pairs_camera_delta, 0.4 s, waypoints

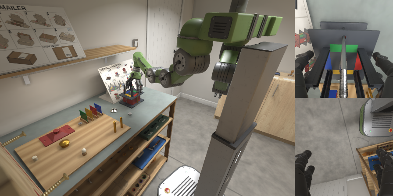R 619 -36 1251, -3 88 47, -76 29 -58, 126, tips 18 -74 147, 18 74 147, -18 74 147, -18 -74 147. L -114 -69 1224, -18 95 26, 82 29 -49, 119, tips 18 66 146, 18 -69 146, -18 -57 147, -18 56 147. Base. Camera 635, 3 -88 -48

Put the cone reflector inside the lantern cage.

R: position x=+0 y=+0 z=-1 rotation rx=+0.3 ry=-0.1 rz=+0.2 index index_x=+0 index_y=+0 index_z=+0 middle middle_x=+0 middle_y=+0 middle_z=+0 | L: position x=+0 y=-11 z=-6 rotation rx=+0.7 ry=-0.4 rz=+0.1 grip=-12 thumb thumb_x=+0 thumb_y=-7 thumb_z=+0 index index_x=+0 index_y=+7 index_z=+0 middle middle_x=+0 middle_y=-2 middle_z=+0 ring ring_x=+0 ring_y=+2 ring_z=+0 | base forward=+0 left=+0 turn_left=+0.0
